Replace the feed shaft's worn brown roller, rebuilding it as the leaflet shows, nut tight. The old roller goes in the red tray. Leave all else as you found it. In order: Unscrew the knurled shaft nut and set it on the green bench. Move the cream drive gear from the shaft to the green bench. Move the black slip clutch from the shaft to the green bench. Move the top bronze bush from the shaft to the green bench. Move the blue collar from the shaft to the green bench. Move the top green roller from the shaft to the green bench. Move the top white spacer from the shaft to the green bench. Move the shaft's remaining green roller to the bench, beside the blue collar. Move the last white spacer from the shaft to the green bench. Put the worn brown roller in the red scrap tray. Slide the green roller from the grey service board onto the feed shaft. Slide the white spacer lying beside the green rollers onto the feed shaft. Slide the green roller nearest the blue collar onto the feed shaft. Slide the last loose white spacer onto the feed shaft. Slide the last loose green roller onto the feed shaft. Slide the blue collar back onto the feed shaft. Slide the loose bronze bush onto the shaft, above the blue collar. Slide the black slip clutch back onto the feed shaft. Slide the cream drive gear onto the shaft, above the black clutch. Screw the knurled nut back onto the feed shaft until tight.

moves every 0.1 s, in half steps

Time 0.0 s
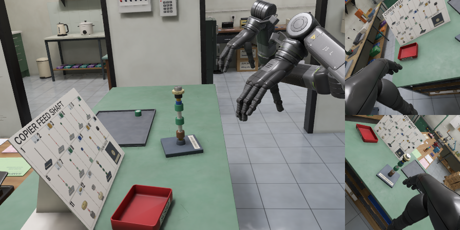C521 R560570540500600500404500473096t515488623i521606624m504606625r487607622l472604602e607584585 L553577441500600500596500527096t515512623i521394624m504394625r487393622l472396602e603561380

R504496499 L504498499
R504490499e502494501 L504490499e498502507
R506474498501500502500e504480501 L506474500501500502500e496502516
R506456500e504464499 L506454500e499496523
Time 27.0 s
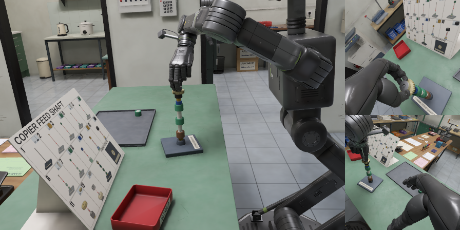C521 R528555596513591460405500469096t515488623i521606624m504606625r487607622l472604602e593548674 L501579518498600501530500595018t515470624i524437625m506437625r490457556l478458551e534522468

L503500496500464498500
L503500496500470498500
L503500496500476498500
L503500496502480498500
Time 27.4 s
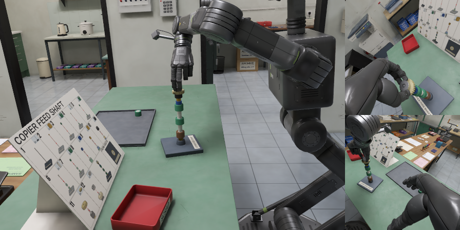C521 R528555596513591460405500469096t515488623i521606624m504606625r487607622l472604602e593548674 L501579518497600500510500599018t515470624i524437625m506437625r490457556l478458551e533522472

L502498498502482498500
L502500498502482500500
L503498496500506500500
hold
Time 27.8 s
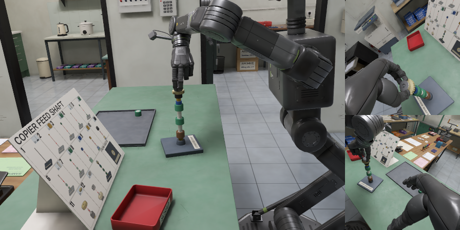C521 R528555596513591460405500469096t515488623i521606624m504606625r487607622l472604602e593548674 L501579518497600500502500600018t515470624i524437625m506437625r490457556l478458551e533521473

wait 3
Lt501483494i498510497m500507497
Lt500498500i500501500m500501500
Lt500501500i500499500m500499500
Lt500501500i500498500m500498500
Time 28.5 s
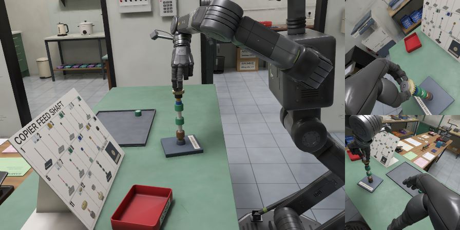C521 R528555596513591460405500469096t515488623i521606624m504606625r487607622l472604602e593548674 L501579518497600500506500600021t516472624i524436625m505437625r490457556l478458551e533521472

Lt500501500i500498500m500498500
Lt500501500i500497500m500497500
Lt500506500i500494500m500493500r500501502l500501502
Lr500501504l500501503
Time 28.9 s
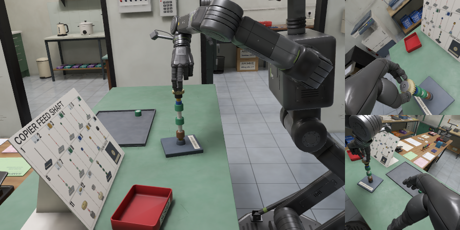C521 R528555596513591460405500469096t515488623i521606624m504606625r487607622l472604602e593548674 L501579518498600500506500600031t516477624i524431625m505431625r490458557l478459552e533521472

Lt500503500m501496500
Lr500502506l501501505
Lr500501505
Lr500501505l501501504
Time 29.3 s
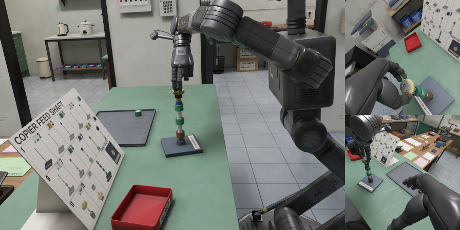C521 R528555596513591460405500469096t515488623i521606624m504606625r487607622l472604602e593548674 L501579518498600500507500600035t516478624i524429625m506428625r490460564l479460558e533521472

Lr500500502l500500502
Lr500500502l500500501
Lr500500501
hold
L500498500500500498500
L500498500501502496500e505490507
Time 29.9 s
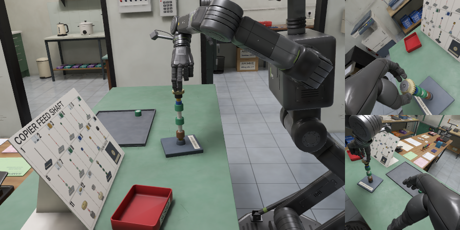C521 R528555596513591460405500469096t515488623i521606624m504606625r487607622l472604602e593548674 L501579518498600500507500600035t516478624i524429625m506428625r490460566l479460559e533521473

L502498500501516496500e515474505
L502496498500536498500e529456499
L503496496500568500500e545438486
L503496496500592500500e548448460
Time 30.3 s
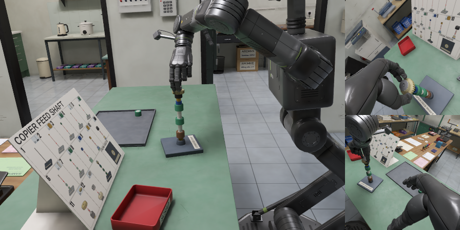C521 R528555596513591460405500469096t515488623i521606624m504606625r487607622l472604602e593548674 L501579519500600500529500596035t516478624i524429625m506428625r490460566l479460559e538514472

L505498495500608500500
L503500496500610500500
L501498496502612500500
L501498496502610500500
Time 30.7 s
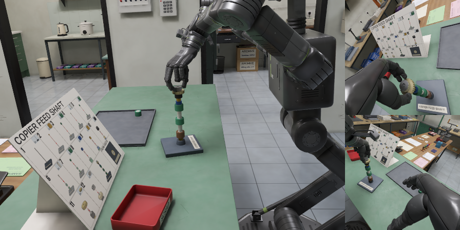C521 R528555596513591460405500469096t515488623i521606624m504606625r487607622l472604602e593548674 L501579518500600500580500560035t516478624i524429625m506428625r490460566l479460559e544513457

L503498496500610500500
L503498496500612502500e528556397
L503498496502612500500
L501498496502612500500
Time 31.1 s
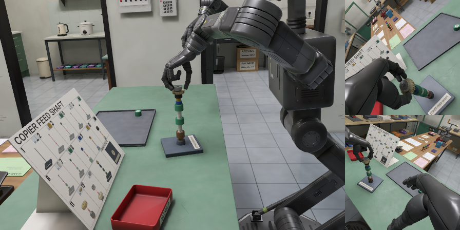C521 R528555596513591460405500469096t515488623i521606624m504606625r487607622l472604602e593548674 L502579518500600499598500481035t516478624i524429625m506428625r490460566l479460559e549523437

L501498496502606500500
L498498498502602500500e507556461
L498498498502600500500e490568476
L498498500500604500500e471580492
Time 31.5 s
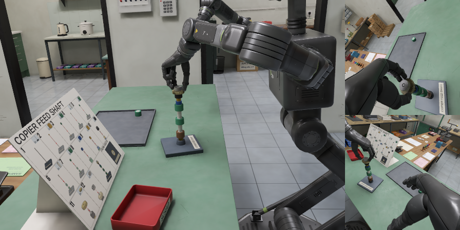C521 R528555596513591460405500469096t515488623i521606624m504606625r487607622l472604602e593548674 L502579518500600499570500428035t516478624i524429625m506428625r490460566l479460559e550536428

L498500498500606498500
L498500498500610498500
L498500498502600500500
L500498500502580500500
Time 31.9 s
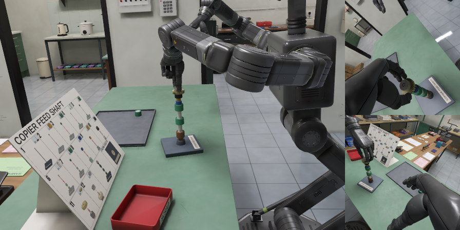C521 R528555596513591460405500469096t515488623i521606624m504606625r487607622l472604602e593548674 L501579517500600500499500400035t516478624i524429625m506428625r490460566l479460559e542547432

L502498500500550500500
L504498501500524500500
hold
L502498498
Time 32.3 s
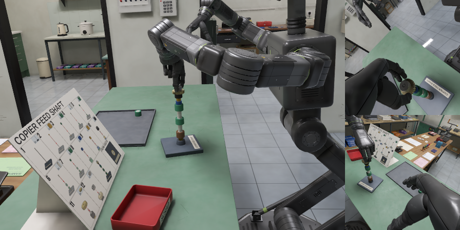C521 R528555596513591460405500469096t515488623i521606624m504606625r487607622l472604602e594548674 L501579518500600500476500403035t516478624i524429625m506428625r490460566l479460559e538549436

Lt499495500i500505500m500505500
hold
Lt500495500i500505500m500505500
Lt500496500i500505500m500505500
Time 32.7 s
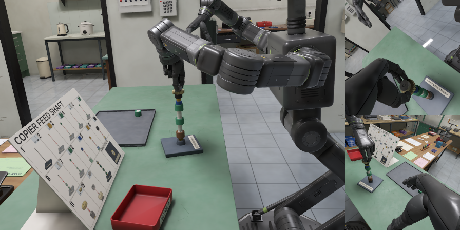C521 R528555596513591460405500469096t515488623i521606624m504606625r487607622l472604602e594548674 L501579518500600500476500403026t515474624i524433625m506433625r490460566l479460559e538549436

Lt500496500
Lt500498499i499501499m500501499
Lt501493498i499503499m500503498r500500498l500500499
Lt501488496i499506498m500506497r500500497l500500497
L503498496500490500500t501487496i499507498
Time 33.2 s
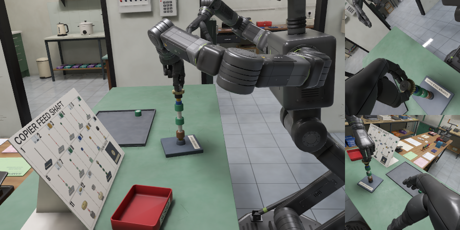C521 R528555596513591460405500469096t515488623i521606624m504606625r487607622l472604602e593548674 L501579518500600500476500403022t515471624i524435625m507434625r490460564l479460558e538549436

L502498498500472500500i499507498m499507498r500500497l501499498e516488483
L502498498500444500500t501488497r500500497l501499498
L503498496500416500500l501499498
L503498496500400500500r500500497l500500498
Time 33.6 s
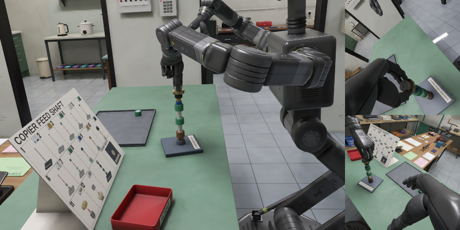C521 R528555596513591460405500469096t515488623i521606624m504606625r487607622l472604602e593547674 L501579518500600500501500400021t515471624i524435625m506435625r490460561l479459555e543546431

L502498498500396500500e540460471
L502498498500396500500r500499497l500500498
L502498498500398502500
L504498499500396502500
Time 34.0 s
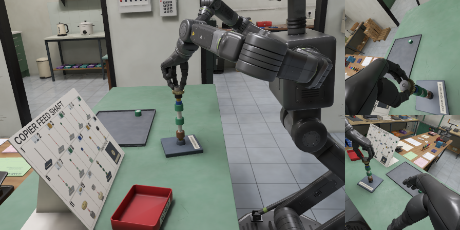C521 R528555596513591460405500469096t515488623i521606624m504606625r487607622l472604602e593548674 L501579518500600500570500429021t514471624i524435625m506435625r490459558l479459553e549538428

L502498500500394500500r499499498l500499498e489444539
L502498500500390500500
L502498500500388500500
L502498500500386500500t503489497i498507498r500498499e466440593
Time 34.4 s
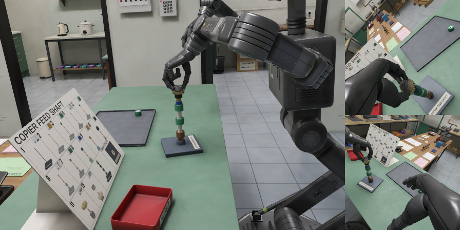C521 R528555596513591460405500469096t515488623i521606624m504606625r487607622l472604602e593548674 L502579518500600500600500492021t514470624i524435625m506435625r490458556l478458551e545528438

L500498500500386500500
L500498500498388500500
L502498500498388500500e479452610
L502498500500388500500e499440612
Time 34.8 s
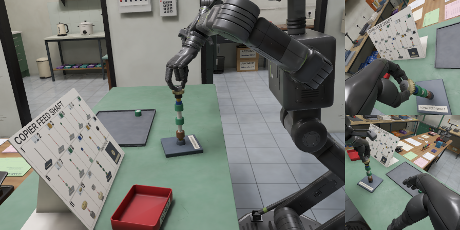C521 R528555596513591460405500469096t515488623i521606624m504606625r487607622l472604602e593548674 L501579518500600500578500562021t515471624i524435625m506435625r490457556l478458551e539519458

L502498498500388500500e513434612
L500498498500392500500e510458600
L500496498500414500500
L500498498500440500500
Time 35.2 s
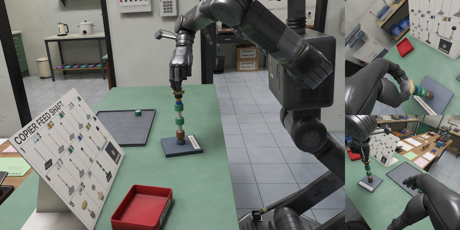C521 R528555597513591460405500469096t515488623i521606624m504606625r487607622l472604602e593548674 L501579518500600500520500598021t515471624i524435625m506435625r490457556l478458551e540510476

L502498498500468500500
L502498498
hold
Lt501488497
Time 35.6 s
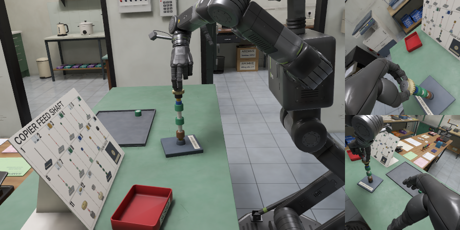C521 R528555596513591460405500469096t515488623i521606624m504606625r487607622l472604602e593548674 L501578518500600500506500600021t515471624i524435625m506435625r490457556l478458551e540511478

Lt501489497
Lt500495499i500503499m500503499
Lt501500500i500499500m500499500
Lt500501500
Lt501502500i500498500m500499500
Lt500502500i500498500m500498500
Lt500503500i500497500m500497500
Lt500503500i500497500m500496500
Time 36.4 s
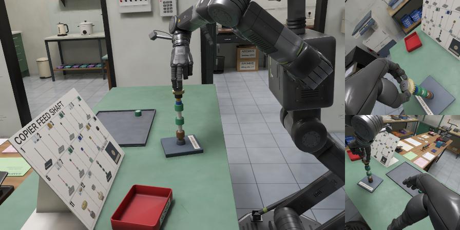C521 R528555596513591460405500469096t515488623i521606624m504606625r487607622l472604602e593548674 L501578519500600500507500600026t515474624i524432625m505432625r490457556l478458551e540511478

Lt500503500r500502502l500501502
Lt500503500i500498500r500501504l500501503
Lr500502507l501502506
L503498496502510500500l500500504
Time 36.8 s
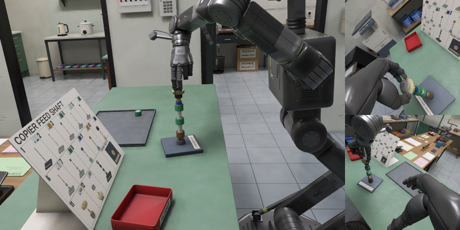C521 R528555596513591460405500469096t515488623i521606624m504606625r487607622l472604602e593548674 L501578519500600500507500600033t515477624i524429625m506429626r490458559l478459553e540511478

L503498496502528500500m501499499r500500504l500500502
L503498496500558500500r500500502l500500502e514488468
L503498496500586500500m501499500r500500502
L503496496500604500500
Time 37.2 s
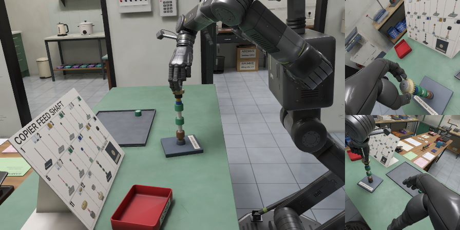C521 R528555596513591460405500469096t515488623i521606624m504606625r487607622l472604602e593548674 L501579518500600500540500592034t514478624i524428625m506428625r490459564l478460558e542509472

L503498496500610500500r500500502l500500501e523504413
L503498496500610502500r500501501
L503498496500612502500r500501501l501500501
L503498496502612500500e527540391
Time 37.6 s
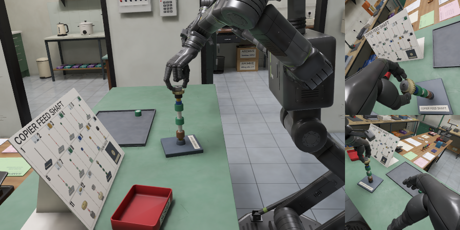C521 R528555596513591460405500469096t515488623i521606624m504606625r487607622l472604602e593548674 L501578518500600500591500541035t514478624i524428625m507428625r490460566l478460559e546512454

L503498496500612500500
L503498496500610500500l500501501
L501500496502608500500
L499500496502604498500e517566430
